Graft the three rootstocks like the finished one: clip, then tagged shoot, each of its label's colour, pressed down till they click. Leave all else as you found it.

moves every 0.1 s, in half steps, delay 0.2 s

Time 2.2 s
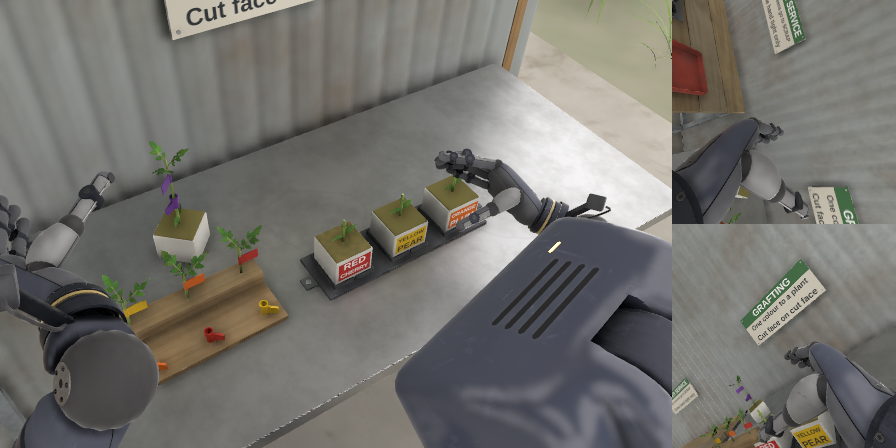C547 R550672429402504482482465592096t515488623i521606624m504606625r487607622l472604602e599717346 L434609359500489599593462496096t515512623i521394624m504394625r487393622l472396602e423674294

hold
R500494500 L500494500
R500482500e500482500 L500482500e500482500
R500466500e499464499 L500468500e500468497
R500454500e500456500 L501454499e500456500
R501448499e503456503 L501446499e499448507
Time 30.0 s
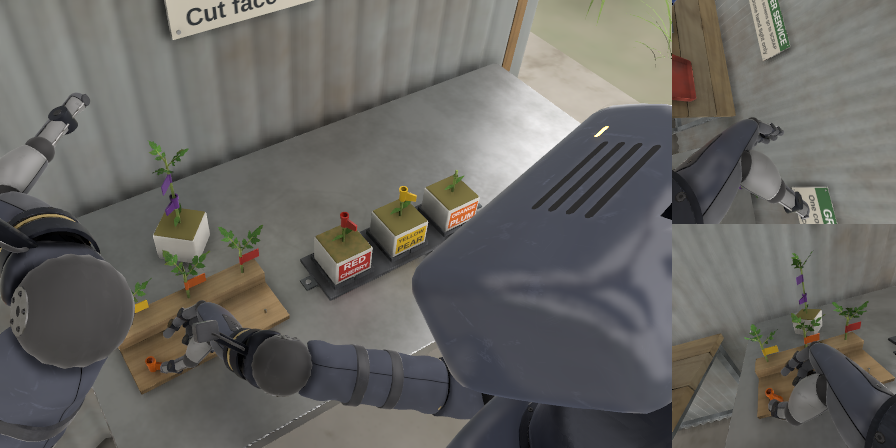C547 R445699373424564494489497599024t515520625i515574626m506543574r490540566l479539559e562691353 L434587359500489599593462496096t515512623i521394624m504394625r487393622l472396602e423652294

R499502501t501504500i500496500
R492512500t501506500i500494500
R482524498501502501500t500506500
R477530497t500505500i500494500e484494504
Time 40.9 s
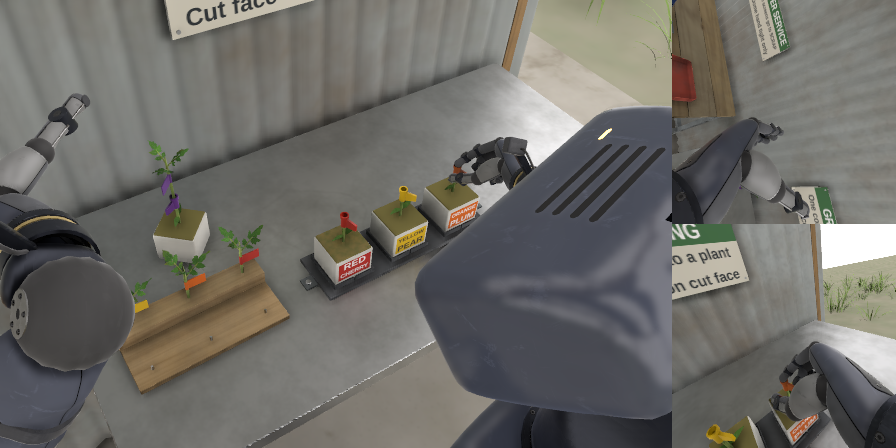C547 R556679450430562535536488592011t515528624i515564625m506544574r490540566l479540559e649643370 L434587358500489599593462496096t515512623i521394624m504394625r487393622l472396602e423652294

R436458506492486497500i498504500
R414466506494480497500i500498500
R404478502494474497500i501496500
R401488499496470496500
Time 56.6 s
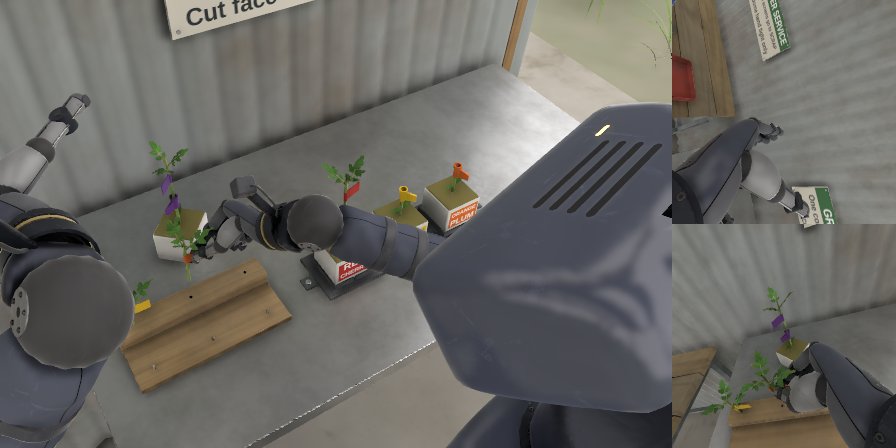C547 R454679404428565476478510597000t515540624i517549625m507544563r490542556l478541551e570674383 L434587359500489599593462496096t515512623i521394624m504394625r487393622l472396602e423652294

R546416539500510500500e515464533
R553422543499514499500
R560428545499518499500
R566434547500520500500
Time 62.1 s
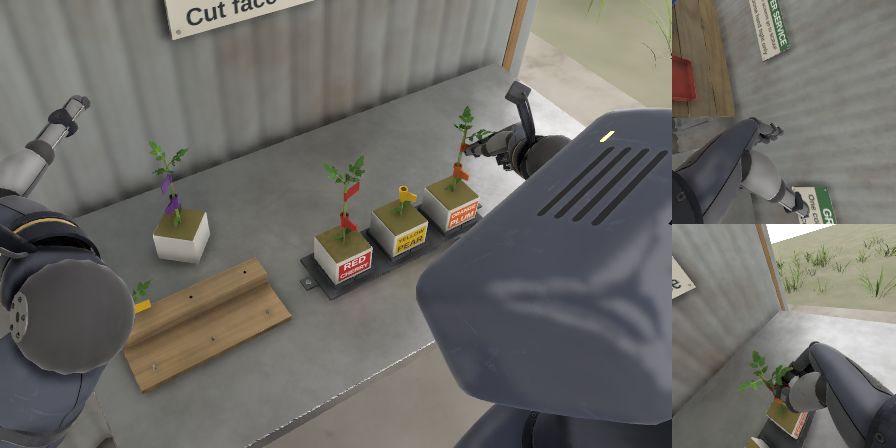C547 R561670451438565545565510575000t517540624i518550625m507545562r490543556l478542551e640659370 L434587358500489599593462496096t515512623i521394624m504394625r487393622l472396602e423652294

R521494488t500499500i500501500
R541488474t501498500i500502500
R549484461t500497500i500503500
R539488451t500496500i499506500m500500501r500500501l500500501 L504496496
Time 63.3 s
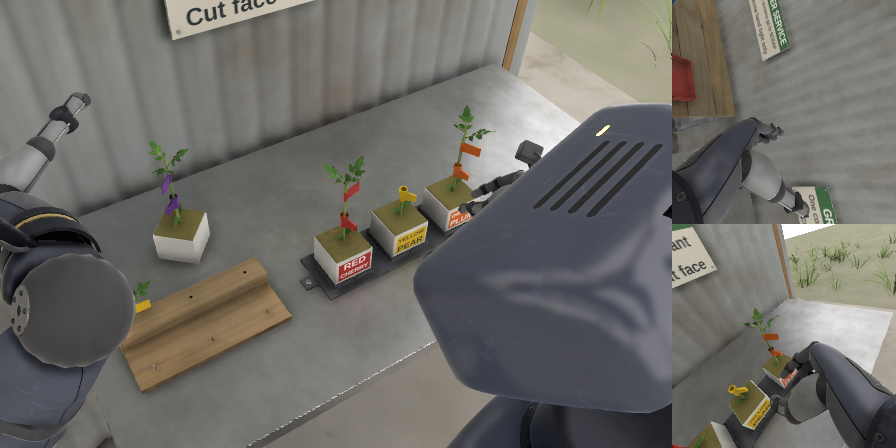C547 R554676422432565534552510585016t516525624i515569625m507543572r490541562l478539556e646662357 L434587359500489599593462496096t515512623i521394624m504394625r487393622l472396602e423652294

R417528450499472501500r500500502l500500502e456542509
R414526452499472501500m500500501r500500502l500500502e452542511
R411524458500472500500e445542515
R409522461500470500500r500499501e440540516
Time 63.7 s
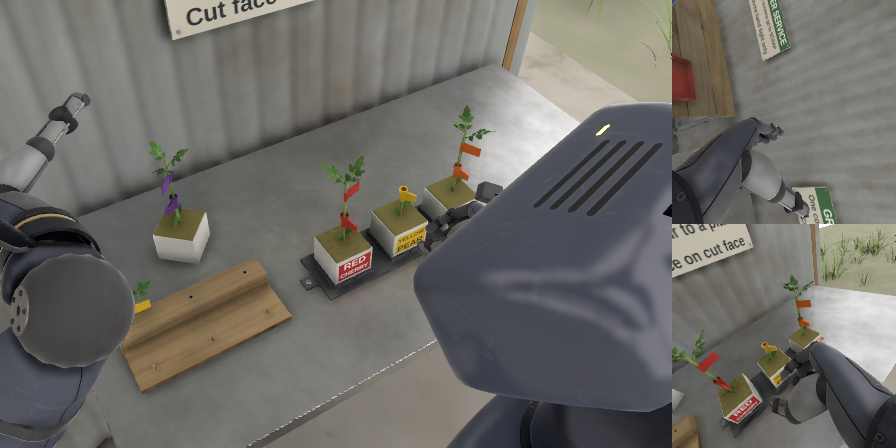C547 R538681411427565522537510592016t516525624i515569625m506543574r490541564l479539558e639669359 L434587359500489599593462496096t515512623i521394624m504394625r487393622l472396602e423652294

R407522465500470500500r500499501e436536518
R406520469500470500500e433532520
R403518475500472500500e428528523
R401518476497472500500e425522526
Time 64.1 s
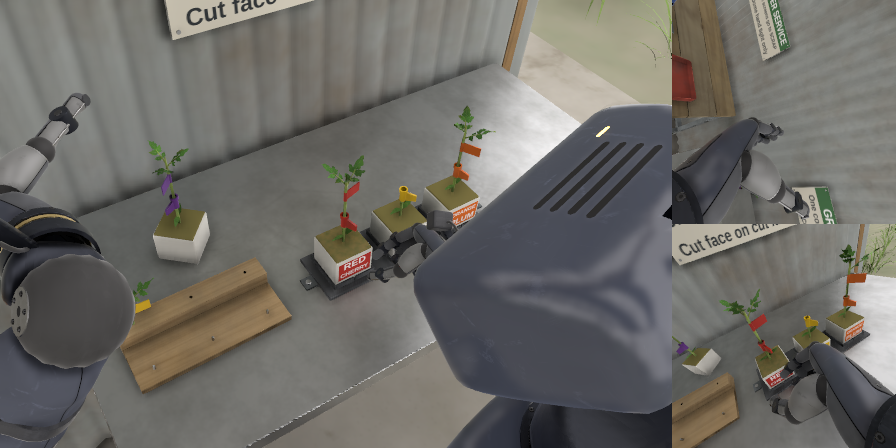C547 R518686402424565506516510598016t516525624i515569625m506543574r490540566l478539560e626678362 L434587359500489599593462496096t515512623i521394624m504394625r487393622l472396602e423652294

R400516480499472501500e423516527
R400514486500472500500e422512529
R398512490500474500500e416506529
R397510495500476500500e415500527
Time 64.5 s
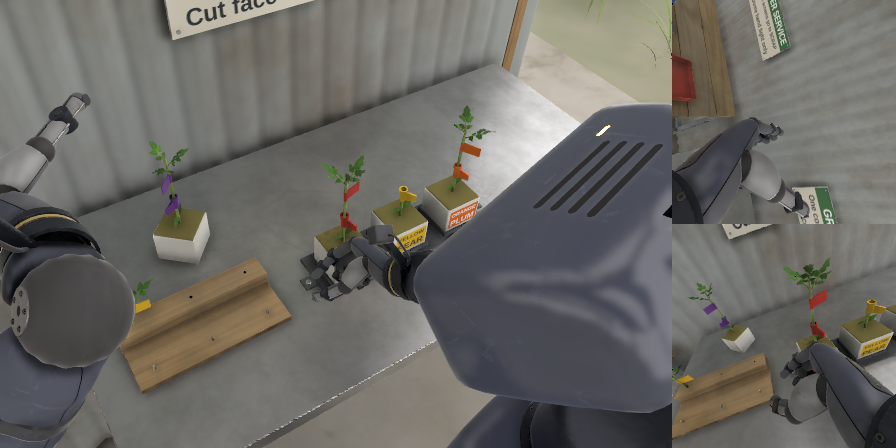C547 R496690396424565489495510599016t516525624i515569625m506543574r490540566l478539560e610683367 L434587359500489599593462496096t515512623i521394624m504394625r487393622l472396602e423652294

R397510500500478500500e413494526
R397508503499480501500e412488527
R397506506499482501500
R398504510500484500500
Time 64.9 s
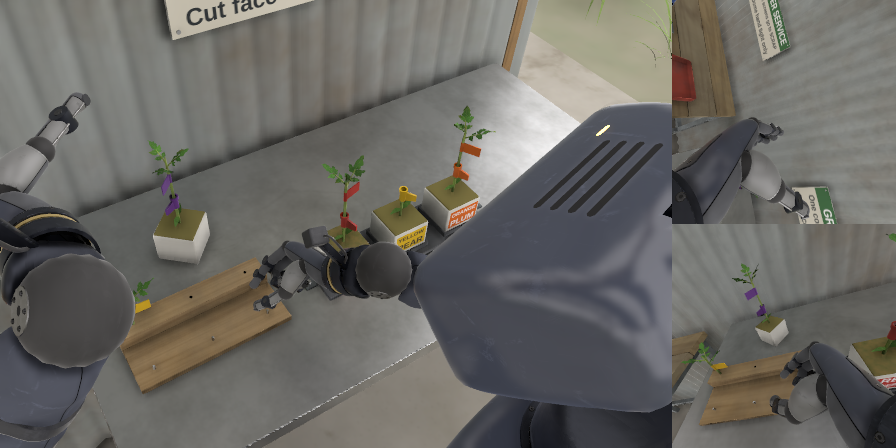C547 R473693394428565475476510597016t516525624i515569625m506543574r490540566l478539560e591684373 L434587359500489599593462496096t515512623i521394624m504394625r487393622l472396602e423652294

R406502513500488500500
R418502513500492500500
R436502512
R456500509
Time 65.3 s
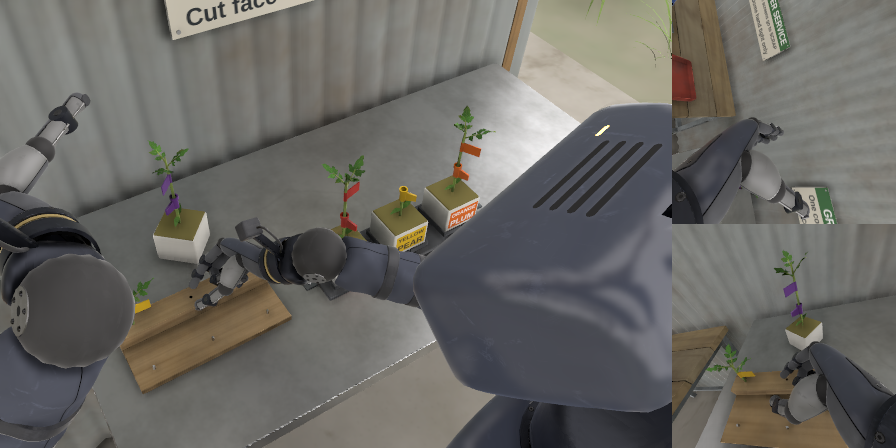C547 R451694395432565466464510593016t516525624i515569625m506543574r490540566l478539560e571679378 L434587359500489599593462496096t515512623i521394624m504394625r487393622l472396602e423652294

R477500505
hold
hold
R501500501
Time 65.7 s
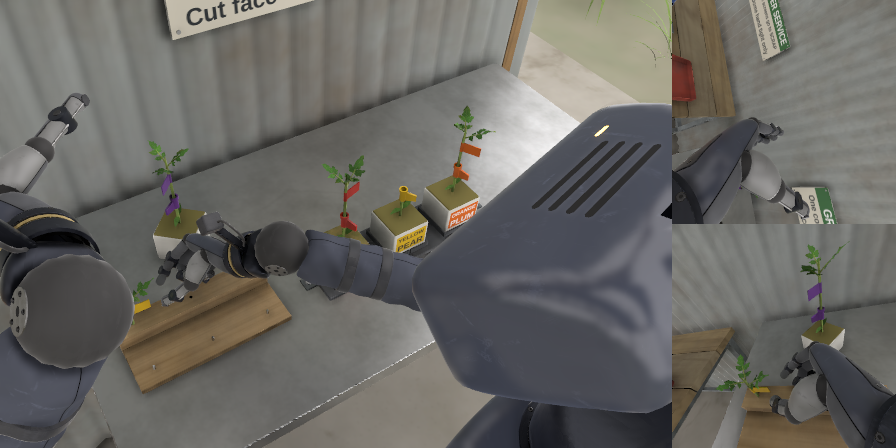C547 R440694396432565465462510592016t516525624i515569625m506543574r490540566l478539560e561676378 L434587359500489599593462496096t515512623i521394624m504394625r487393622l472396602e423652294

R499502499t500503500i500496500
R489504491t500504500i500495500
R479508484497500500500i500495500
R473510481t500503500i500495500
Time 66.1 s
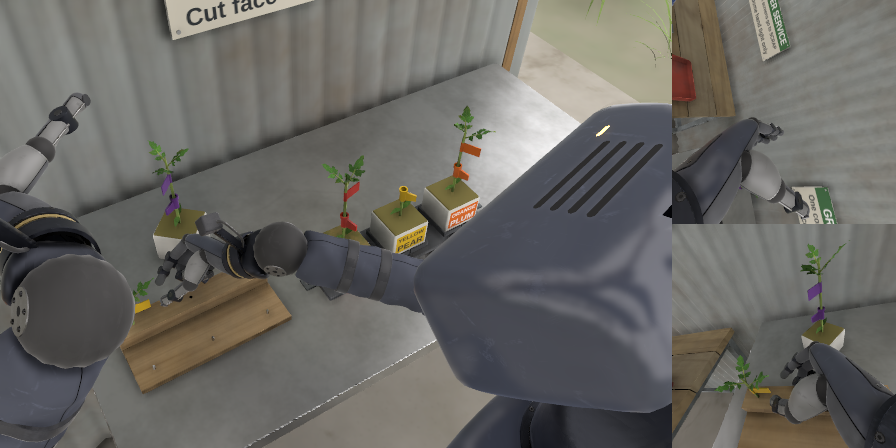C547 R440694396432565465463510592014t516526624i515568626m506543574r490540566l478539560e561677377 L434587359500489599593462496096t515512623i521394624m504394625r487393622l472396602e423652294

R472510480t499503500i500495500
R476508484t499503500i500495500
R482506487t499503500i500494500
Rt500503500i501494500e493496501
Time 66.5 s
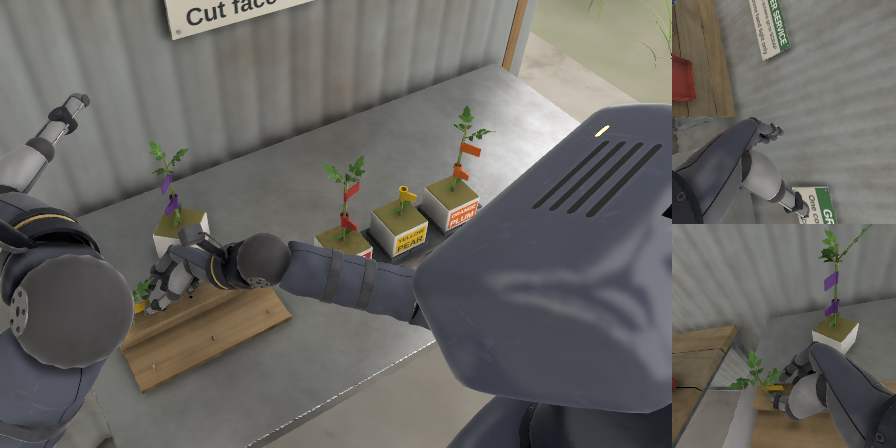C547 R434696392432564464463511592007t515530624i516562626m506543574r490540566l478539560e556677374 L434587359500489599593462496096t515512623i521394624m504394625r487393622l472396602e423652294

Rt500503500i501494500
Rt500504501i501494500
Rt500504500i500495499
Rt500504500
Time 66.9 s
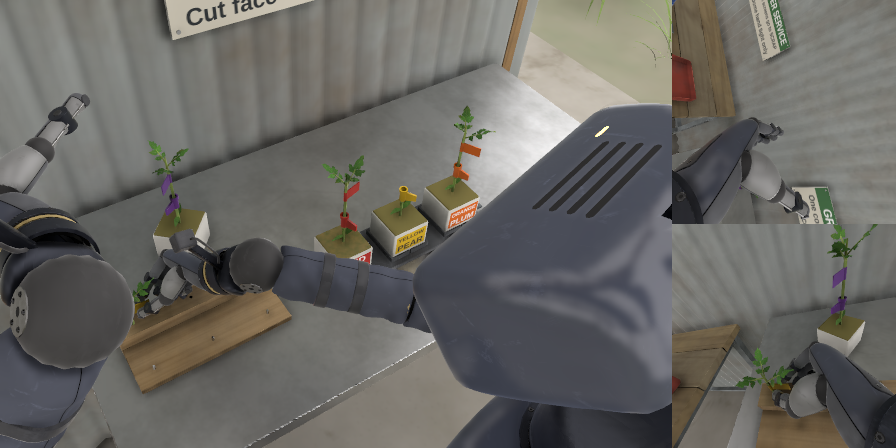C547 R432697391432564465463511592000t515534624i516555626m506543574r490540566l478539560e554676374 L434587359500489599593462496096t515512623i521394624m504394625r487393622l472396602e423652294

Rt500506500
Rt501505499i501496499
Rt502517493i503483492m500500497r500501498l501500498
Rt503527486i506471484r500500497
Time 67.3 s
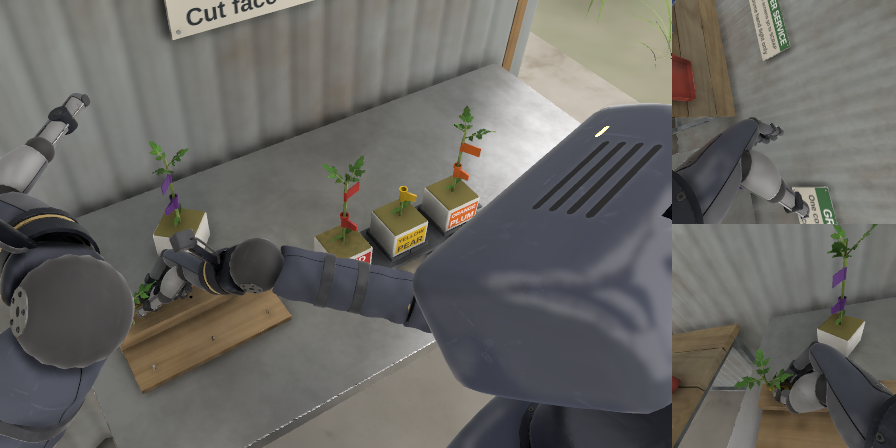C547 R432697391432564465463511592000t515538625i517552625m506543574r490540566l478539560e554676374 L434587359500489599593462496096t515512623i521394624m504394625r487393622l472396602e423652294

Rt504530484i506468481m500500497l501500497
Rm500500497r500500497
Ri506470482m500500497r500500497l501500498
Rm500500497r500500497l500500498
Rm500500497r500500497l500500498
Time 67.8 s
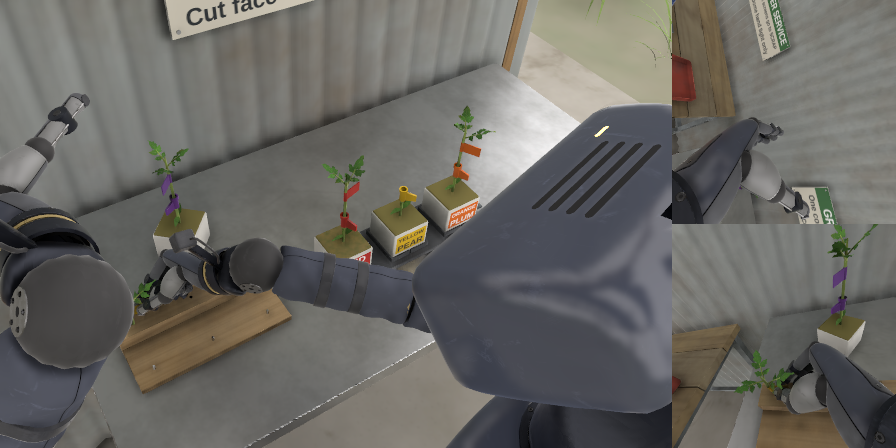C547 R432697391432564465463511592000t514540623i517549625m506543570r490540562l479539557e554676374 L434587359500489599593462496096t515512623i521394624m504394625r487393622l472396602e423652294

R501498499
R501486499m500500497r500501497l500501498
R500474500
R500466500t506529485m500500497l500501498
R501464501
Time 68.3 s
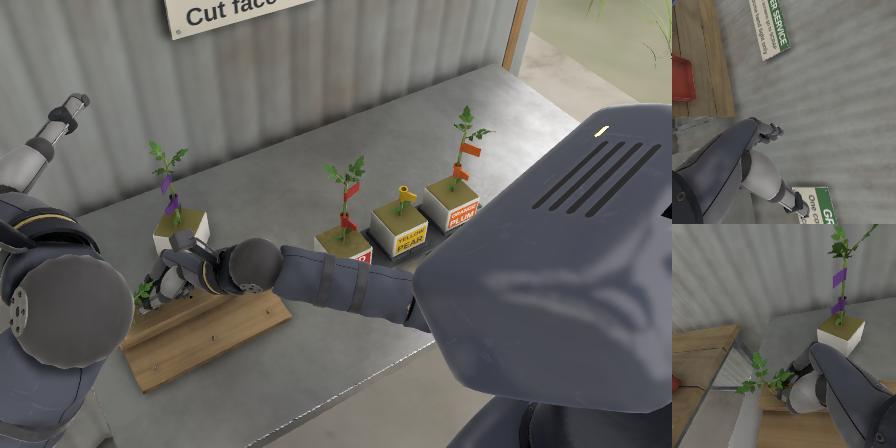C547 R432695391432564465463511592000t514540623i517549625m506544566r490540558l479540553e554676374 L434587359500489599593462496096t515512623i521394624m504394625r487393622l472396602e423652294

R508456509m500501498r499501499l500501498
R518448516
R534438526
R546428536m500501500r500501499e529476541
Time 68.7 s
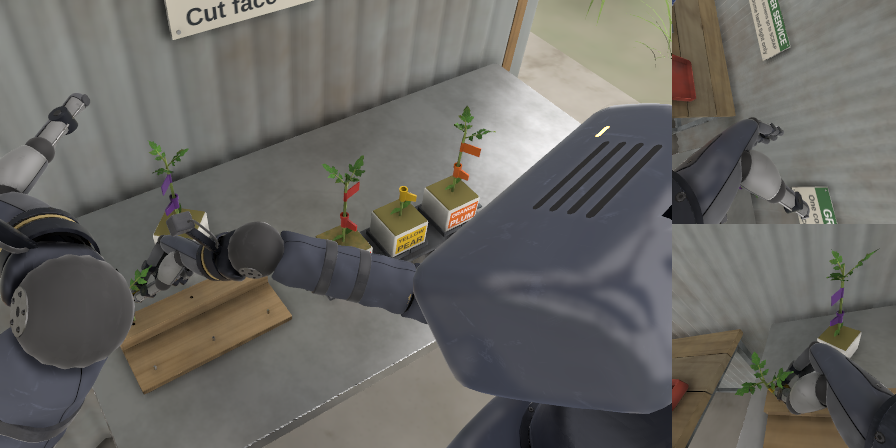C547 R433688392432564465463511592000t514540623i517549625m506544563r490541557l478541552e553674376 L434587359500489599593462496096t515512623i521394624m504394625r487393622l472396602e423652294

R553422540e536470546
R556424540
R559426540500502500500
R563428539500506500500
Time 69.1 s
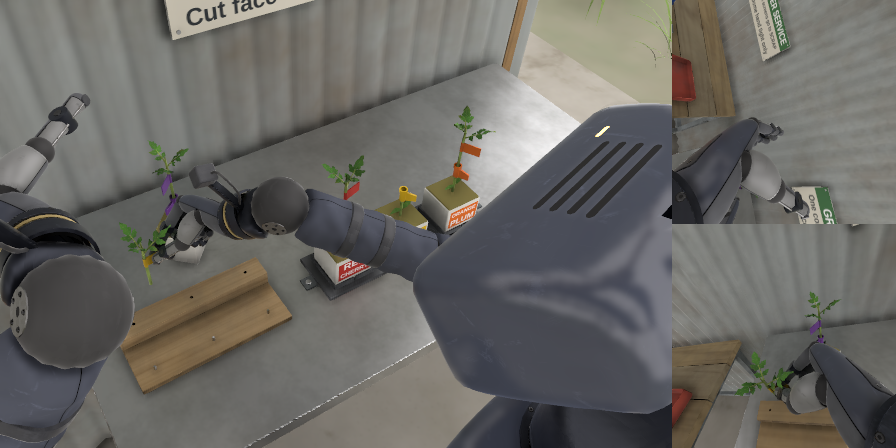C547 R442673399432564465463511592000t514540623i517549625m506545563r490542556l478542551e559670384 L434587359500489599593462496096t515512623i521394624m504394625r487393622l472396602e423652294

R566430539499512499500
R569436539499516499500
R572438539499518499500
R575440536499520499500e539476526
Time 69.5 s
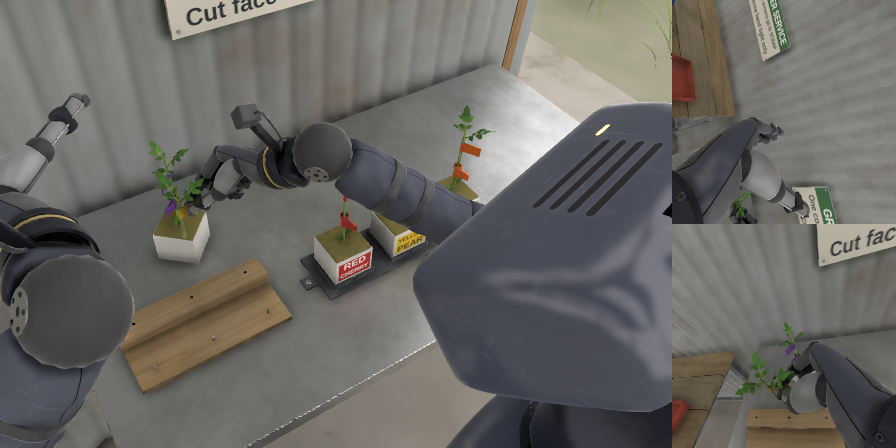C547 R458655409430565469469512594000t514540623i517549625m506545563r490542556l478542551e569664392 L434587359500489599593462496096t515512623i521394624m504394625r487393622l472396602e423652294

R577444536500524500500t507529485r500501500e542476523
R580448536500526500500
R583454536499526499500
R584460535499526499500
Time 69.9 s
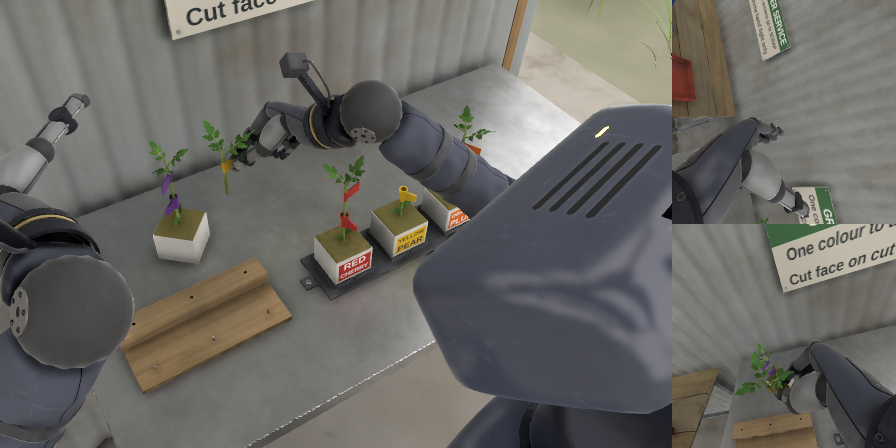C547 R472644416426565479483512598000t514540623i517549625m506545563r490542556l478542551e576660396 L434587359500489599593462496096t515512623i521394624m504394625r487393622l472396602e423652294

R589466534500528497500
R592474534500528497500
R594484531499528499500e559488504
R596492529499528499500e565492498
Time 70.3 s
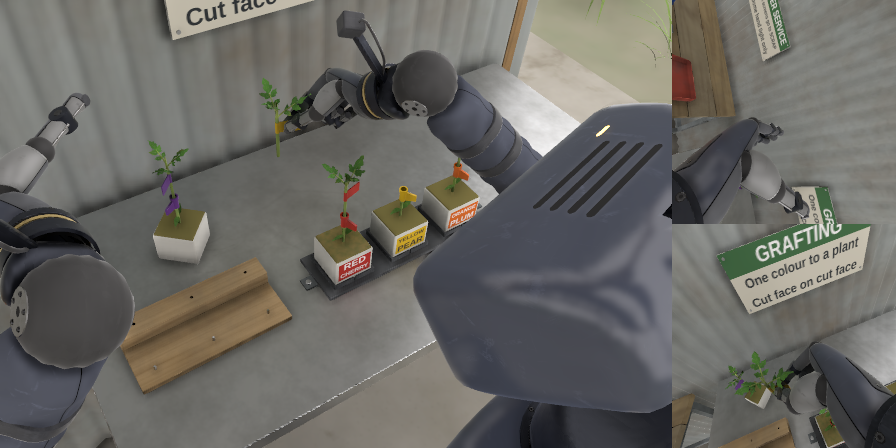C547 R491635425424565495504512599000t514540623i517549625m506545563r490543556l478542551e585657398 L434587359500489599593462496096t515512623i521394624m504394625r487393622l472396602e423652294

R597504528499528499500e568498490
R594518525499528499500e574506481
R590534521499526499500
R585550518499524499500
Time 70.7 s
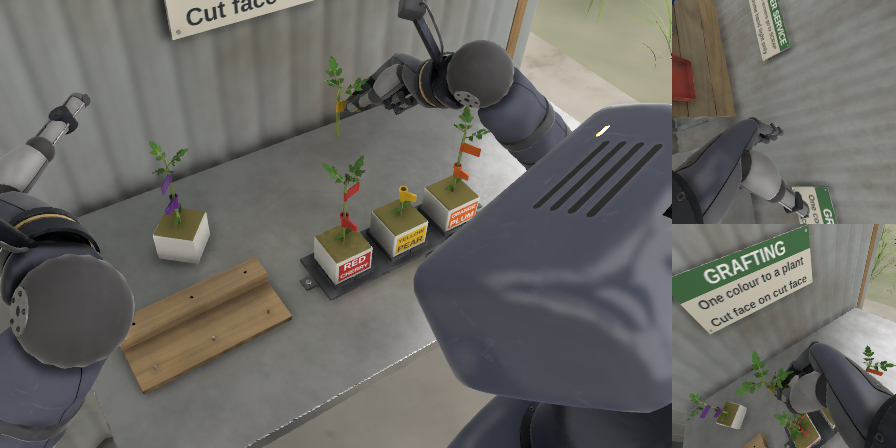C547 R515634433426566512527513595000t514540623i517549625m506545563r490543556l478542551e603656396 L434587359500489599593462496096t515512623i521394624m504394625r487393622l472396602e423652294

R572566514499522499500
R559574509499520499500t508529485
R541574505501516499500
R524570502501512499500
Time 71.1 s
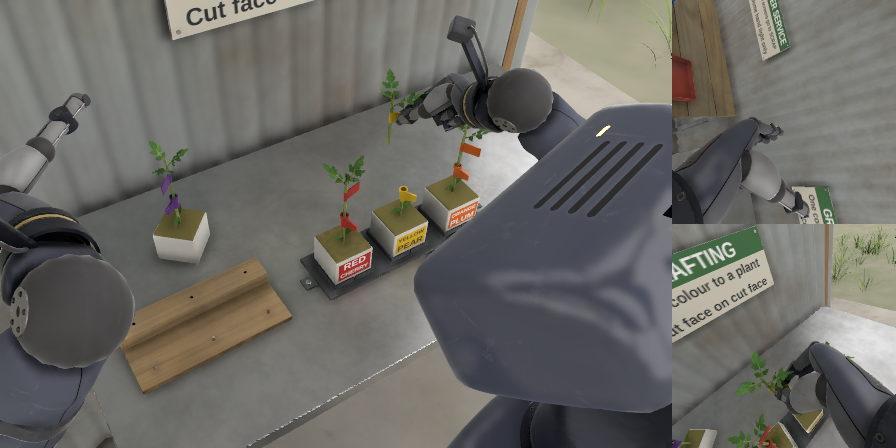C547 R532646437429566524544514589000t514540623i517549625m506545563r490543556l478542551e619660387 L434587359500489599593462496096t515512623i521394624m504394625r487393622l472396602e423652294

R511556500500508500500e522514473
R503540500
R500522500499502499500
hold
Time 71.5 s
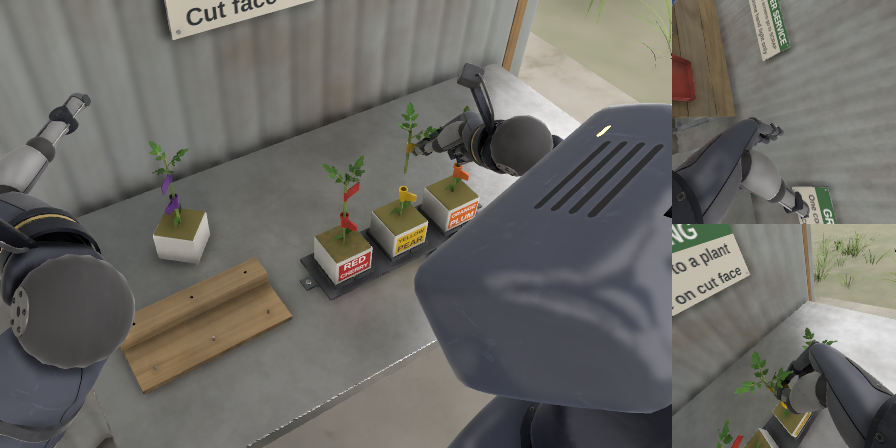C547 R537658437431566530550514585000t515540623i517549625m506545563r490543556l478542551e624663381 L434587359500489599593462496096t515512623i521394624m504394625r487393622l472396602e423652294

hold
R500500500
R501504499
R501508499501500499500
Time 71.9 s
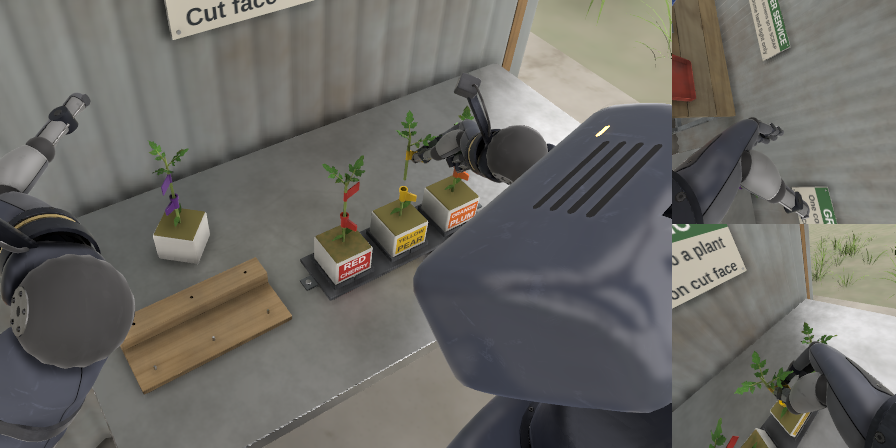C547 R537661437432567530551514585000t515540623i517549625m506545563r490543556l478542551e625664380 L434587359500489599593462496096t515512623i521394624m504394625r487393622l472396602e423652294

R500510500
R500512500501500499500
R500512500
R500512500
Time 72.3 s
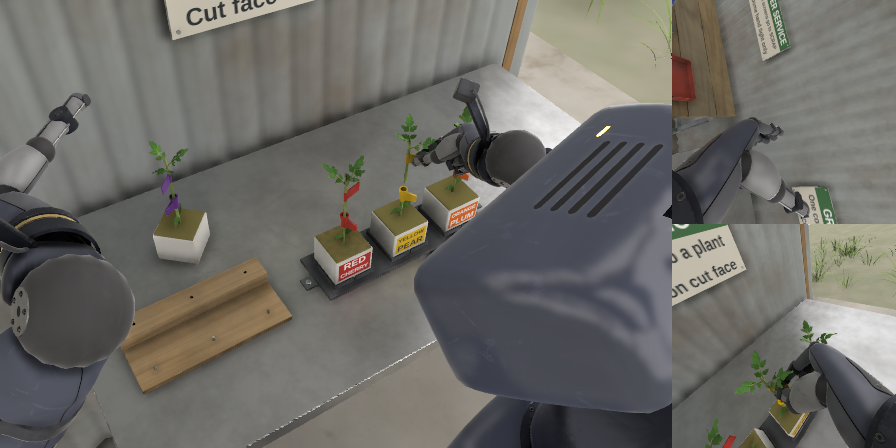C547 R537663437433567531551513585000t515540623i517549625m506545563r490543556l478542551e625665379 L434587359500489599593462496096t515512623i521394624m504394625r487393622l472396602e423652294

R500512500
R500510500
R500510500
R500512500
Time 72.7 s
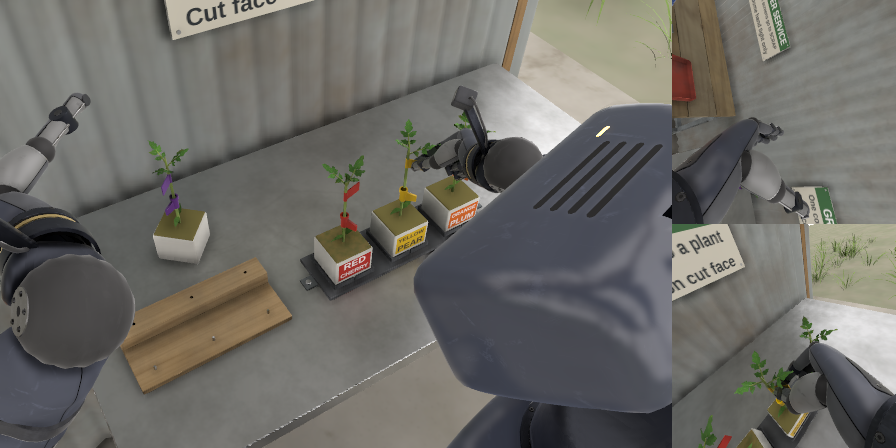C547 R537666437433567531551512585000t515540623i517549625m506545563r490543556l478542551e626666378 L434587359500489599593462496096t515512623i521394624m504394625r487393622l472396602e423652294

R500512500
R499510499
R499510499
R500512500
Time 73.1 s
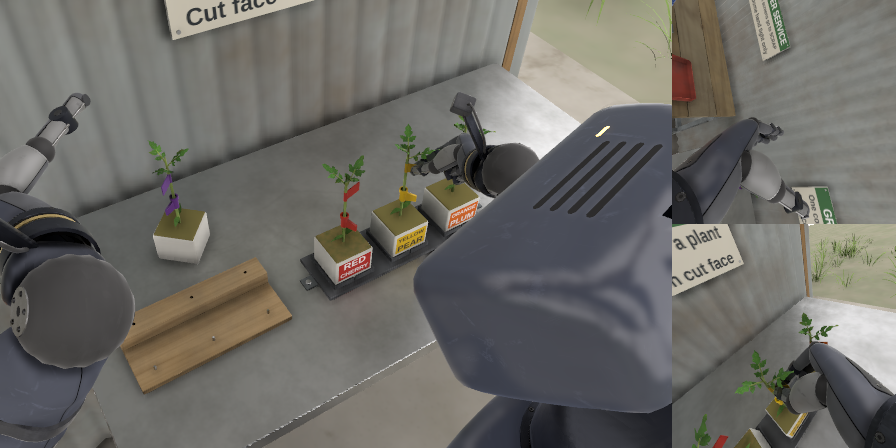C547 R537668437433567531551512585000t515540623i517549625m506545563r490543556l478542551e626666377 L434587359500489599593462496096t515512623i521394624m504394625r487393622l472396602e423652294

R500512500
R499514499
R497518500
R497522500
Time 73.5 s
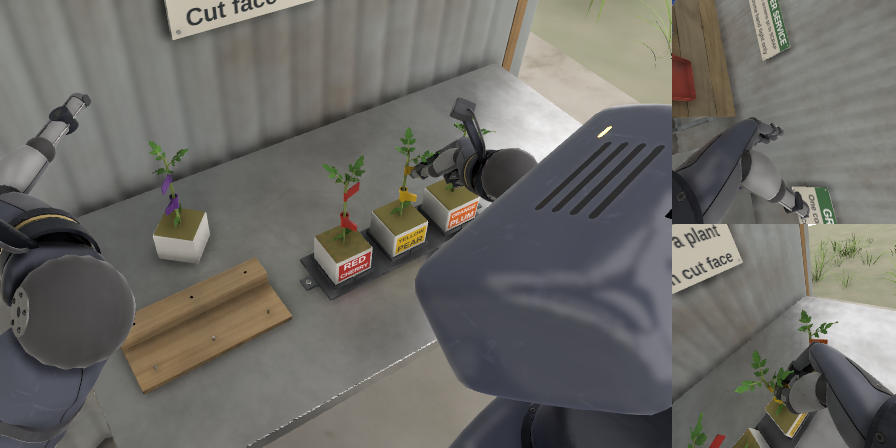C547 R537669437432567531551512585000t515540623i517549625m506545563r490543556l478542551e626667376 L434587359500489599593462496096t515512623i521394624m504394625r487393622l472396602e423652294

R497526500
R497530500
R497530500t503530485
hold
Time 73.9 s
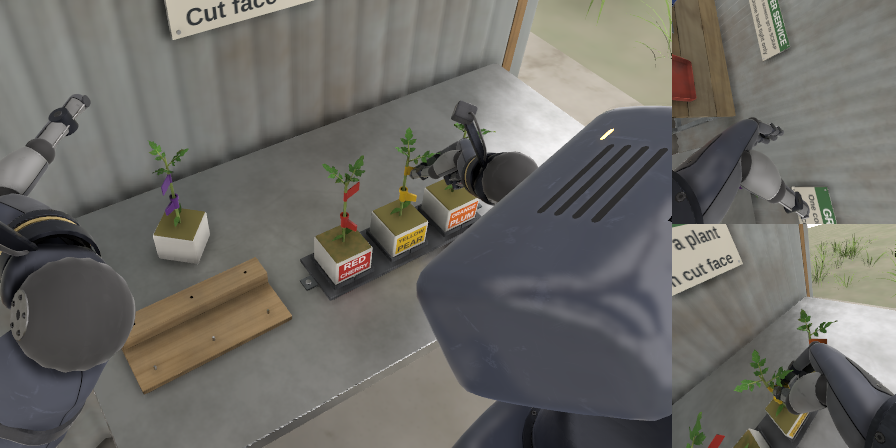C547 R537670437432566532551511585000t516539623i517549625m506545563r490543556l478542551e627667375 L434587358500489599593462496096t515512623i521394624m504394625r487393622l472396602e423652294

L499502507
R496528501
hold
R496522501t502518493i503483492e501498501
R499508501499500499500t500502499i500498499
R509498497500500500500t500499500i500501500
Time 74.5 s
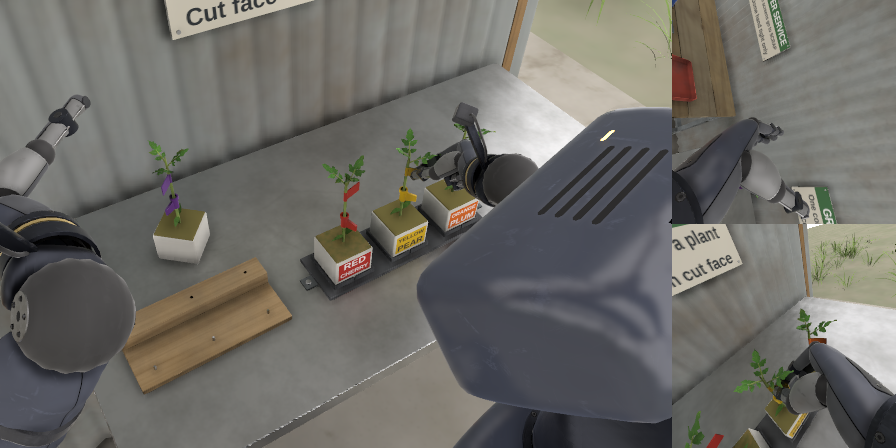C547 R538670437432566532551511585000t516539623i517549625m506545563r490543556l478542551e627667375 L435587358500489599593462496096t515512623i521394624m504394625r487393622l472396602e423652294

R527494490t500498500i500502500
R545482484t500497500i500503500
R558464480t500494500i499509500m500500502r500499502l500499501
R555448482t500485500i498519500m500498504r500498503l500499504
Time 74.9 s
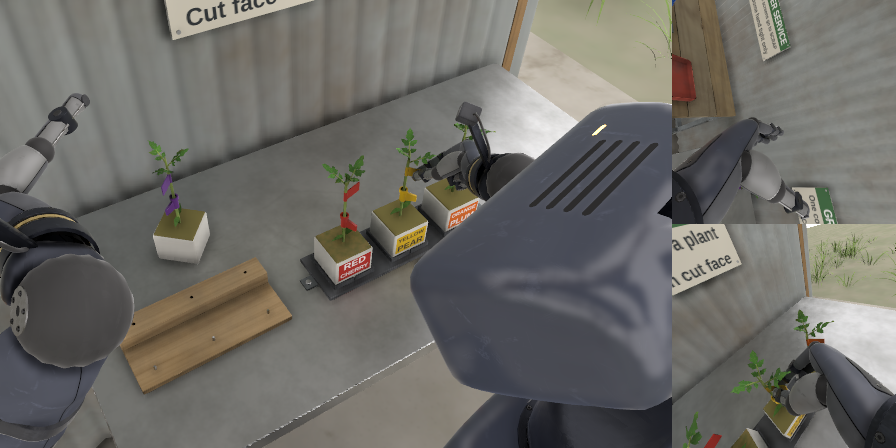C547 R540670437432566532551512585000t515537624i517551625m506545563r490543556l478542551e631665374 L434587359500490599592462496096t515512623i521394624m504394625r487393622l472396602e423652294

R541432493497498497500t500484500i498521500m500498507r500499503l500499503e538440508
R530420502493498496500m500499504r500499506l501499505e525436523
R527416505492496494500r500499505
R527420502492496494500m500500505r500500504l500500503
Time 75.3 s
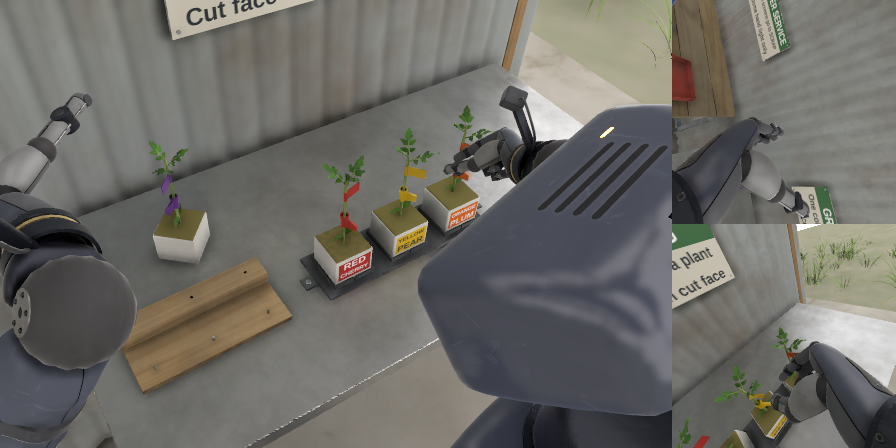C547 R551659433432566532551512585016t515524624i516567625m506544567r490541559l478540554e641655372 L435587359500489599593462496096t515512623i521394624m504394625r487393622l472396602e423652294

R527426502490496493500r500500502l500500502
R523436503489496494500t500500501r500500502l500500502
R517448503489496494500
R511464503493496496500e508456509
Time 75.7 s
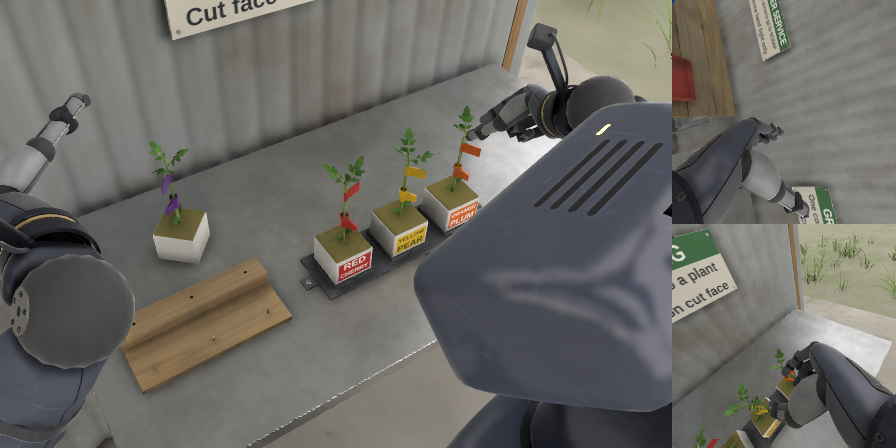C547 R557642434434571525549515586025t515519624i515575625m506543573r490541564l478540557e644642378 L434587359500489599593462496096t515512623i521394624m504394625r487393622l472396602e423652294

R506484500497498497500e506476503
Rl501499501
R500500500
hold
